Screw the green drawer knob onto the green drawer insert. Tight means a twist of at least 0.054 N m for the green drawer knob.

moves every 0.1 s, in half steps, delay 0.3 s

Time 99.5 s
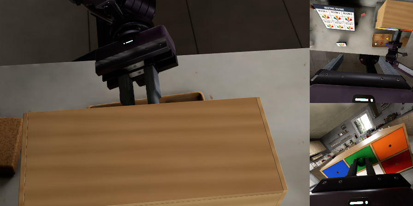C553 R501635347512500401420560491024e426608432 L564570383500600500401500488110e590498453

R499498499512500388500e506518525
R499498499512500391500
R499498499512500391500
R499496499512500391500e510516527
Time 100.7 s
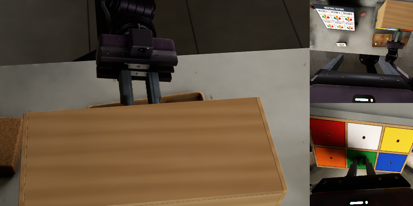C553 R501635347512500401599498512024e430619453 L564570383500600500401500488110e590498453

R499496499512500388500
R497496497512502388500e530506532
R497496497512502391500
R497496497512500391500
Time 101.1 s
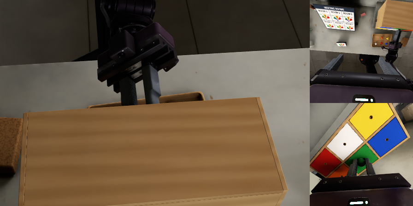C553 R501635347512500401565424508024e435621461 L564570383500600500401500488110e590498453

R497496497511500390500
R497498497512500391500e537500531
R497498497512500391500
R496498499514502390500e528496517
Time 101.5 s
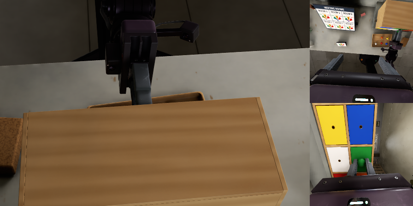C553 R501635347512500401486401498024e442622470 L564570383500600500401500488110e590498453

R496498499512502397500e514496503
R497498500507500436500
hold
R499498499500502497500
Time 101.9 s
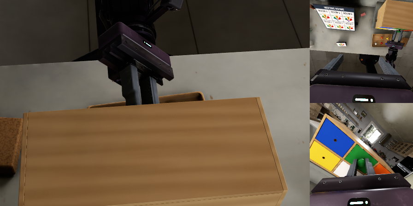C553 R501635347512500401418444490024e447621475 L564570383500600500401500488110e590498453

hold
hold
R497498500500500500515
R497498500500500500508
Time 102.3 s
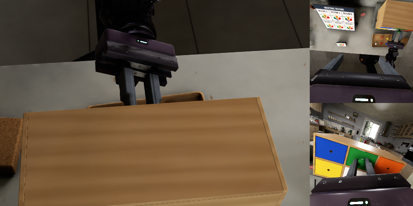C553 R501635347511500401409460490024e448621475 L564570383500600500401500488110e590498453

hold
hold
R499498499
R501498501500500503495
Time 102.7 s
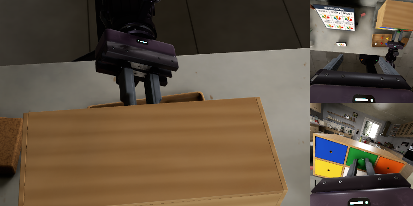C553 R501635347511500401409461490027e448621475 L564570383500600500401500488110e590498453

R500498503499500510500
R499498504495500545500
R499500504490500586500e466504466
R497500503488500606500
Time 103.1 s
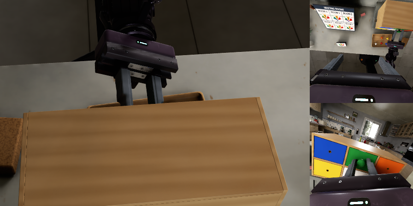C553 R501635346511500401410458490032e448621475 L564570383500600500401500488110e590498453

R496500501488500609500
R497498503488500609500
R499496504488500609500e469496455
R499498504488500609497
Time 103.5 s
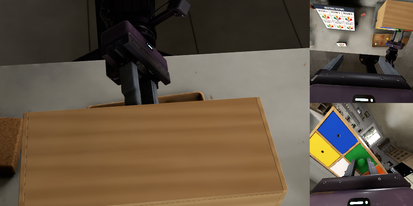C553 R501635347511500401462408496034e440622468 L564570383500600500401500488110e590498453

R497498503488500609497
R499498501488500609500e480490458
R499498501488502609497
R496498501488502609500
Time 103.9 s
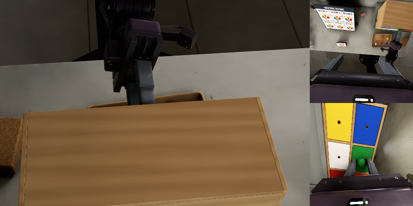C553 R501635347512500401543410505034e433621459 L564570383500600500401500488110e590498453

R499498501488500609500e484484459
R499500501488500609500
R499498501488500609500
R497498503488500609500e490484462
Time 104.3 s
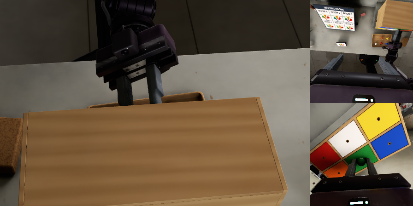C553 R501635347511500401596473511031e429618451 L564570383500600500401500488110e590498453

R497498503488500609500
R499498501488502609500
R499498501488502609500e498482465
R499498501488500609500
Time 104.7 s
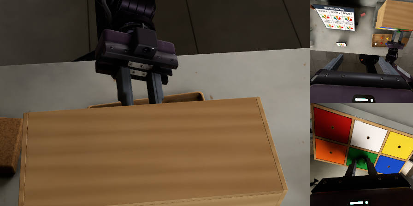C553 R501635347512500401584553510031e427615443 L564570383500600500401500488110e590498453

R499498501488500609500
R497498503488500609500e501478467
R497498503488500609500
R497498500486500610500
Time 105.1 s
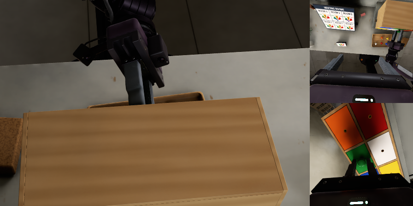C553 R501635347511500401516599502031e426611436 L564570383500600500401500488110e590498453

R499498501488500609500
R500498503488500609500e507478470
R500498503488500609500
R499498501488500609500e506490486
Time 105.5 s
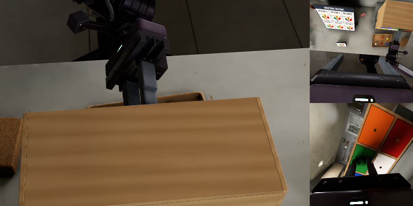C553 R501635347511500401438578493031e426607430 L564570383500600500401500488110e590498453

R497498503488500609500
R497498503488500609500
R499498501486500602495
R499498501492500562500
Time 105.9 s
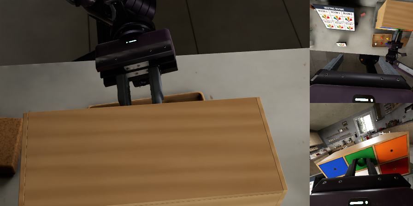C553 R501635347511500401401505489031e427603426 L564570383500600500401500488110e590498453

R499498501499500521500
R497498503500500503500
R497498503500500500495
hold
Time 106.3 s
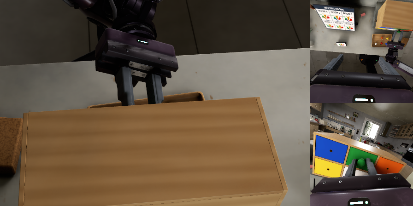C553 R501635347511500401410457490026e428601424 L564570383500600500401500488110e590498453

R497498503500500492500
R499498501504500453500
R497498500509500411495e497514514
R497498500512500394500
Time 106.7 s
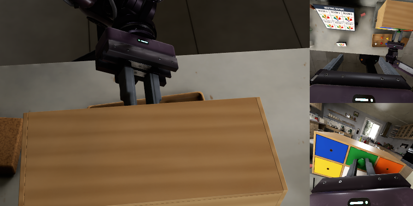C553 R501635347511500401409459490024e428601424 L564570383500600500401500488110e590498453

R497498500512500391500
R499498499512500391500
R499498499512500391500e500516523
R499498499512500391500
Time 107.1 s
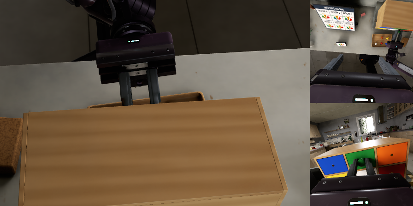C553 R501635347511500401406532489024e426605428 L564570383500600500401500488110e590498453

R499498499512500391500
R499498499512500388500e506518525
R499498499512500388500
R499498499512500391500
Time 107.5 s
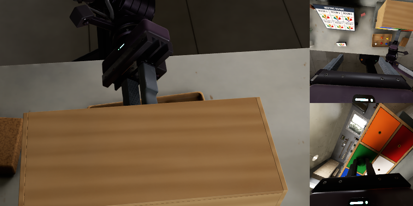C553 R501635347512500401460592495024e426610435 L564570383500600500401500488110e590498453

R499498499512500391500e509516525
R499496499512500391500
R499496499512500391500
R499496499512500388500
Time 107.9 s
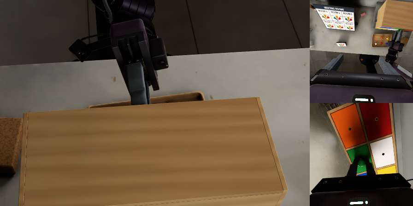C553 R501635347512500401542591505024e427614441 L564570383500600500401500488110e590498453

R499496499512500388500e516514530
R499496499512500391500
R499496499512500391500
R499496499512500391500e520512531
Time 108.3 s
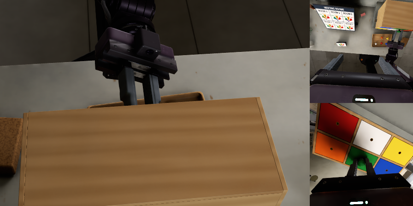C553 R501635347512500401595528511024e429617449 L564570383500600500401500488110e590498453

R497496497512500391500
R497496497512500388500
R497496497512502388500e528508531
R499496496512502391500
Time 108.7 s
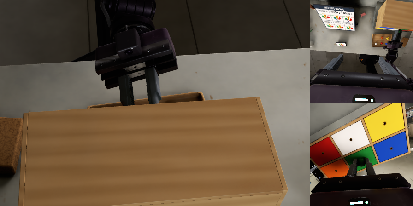C553 R501635347512500401585448510024e432620457 L564570383500600500401500488110e590498453

R499496496512500391500
R499496496512500388500
R499498499512500388500e536500532
R500498500511500390500
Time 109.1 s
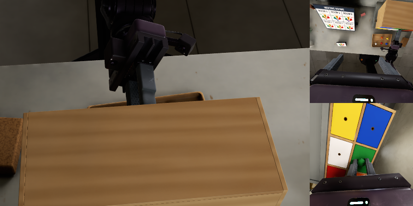C553 R501635346511500401518402502025e438622465 L564570383500600500401500488110e590498453

R500496500511500390500
R499496501512500388500e527496518
R497496503512500397500e504500499
R496498501507500436500
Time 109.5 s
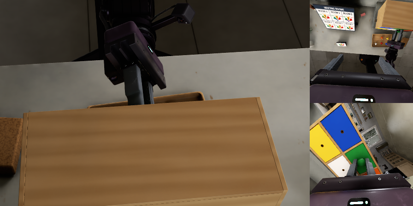C553 R501635346511500401439421493025e447622473 L564570383500600500401500488110e590498453

R496498501501500476500
hold
hold
R497498503500500500516
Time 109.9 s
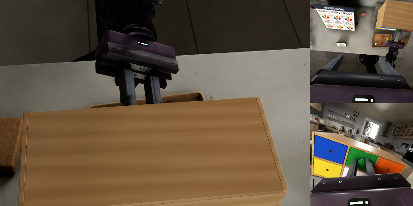C553 R501635346512500401409460489024e447622474 L564570383500600500401500488110e590498453

hold
hold
hold
R499500504500500500540
R497500520500500500540e492500506
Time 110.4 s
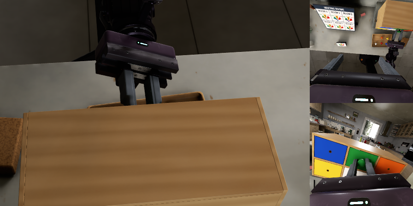C553 R501635346512500401409460489037e447622474 L564570383500600500401500488110e590498453

R495498542500500500540e485502524
R490498569500500500540e479502550
R488498586499500499530e475498562
R488498583e476496558
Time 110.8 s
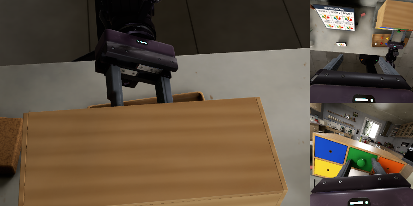C553 R501635349511500401409460489076e445622477 L564570383500600500401500488110e590498453

R489498565e482494544
R494500534
R499500510
hold
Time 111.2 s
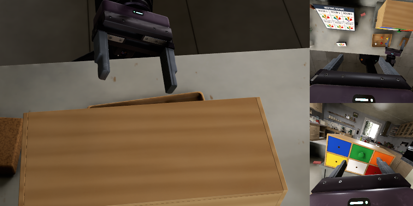C553 R499635366512500401409460489107e439621491 L564570383500600500401500488110e590498453

hold
hold
hold
hold
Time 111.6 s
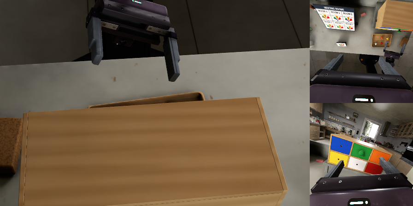C553 R499635368511500401409460490110e439621491 L564570382500600500401500488110e590498453

hold
hold
hold
hold
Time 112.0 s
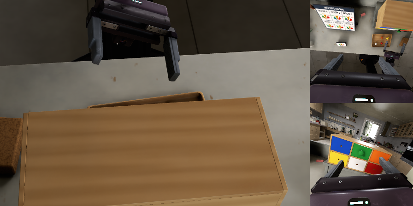C553 R499635368511500401409460490110e439621491 L564570383500600500401500488110e590498453

hold
hold
hold
hold
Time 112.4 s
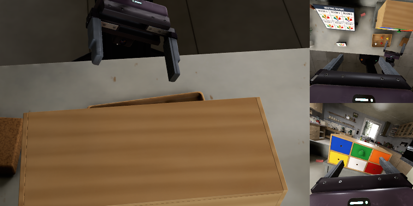C553 R499635368511500401409460490110e439621491 L564570383500600500401500488110e590498453

hold
hold
hold
hold
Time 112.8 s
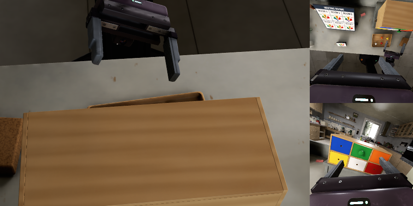C553 R499635368511500401409460490110e439621491 L564570383500600500401500488110e590498453

done
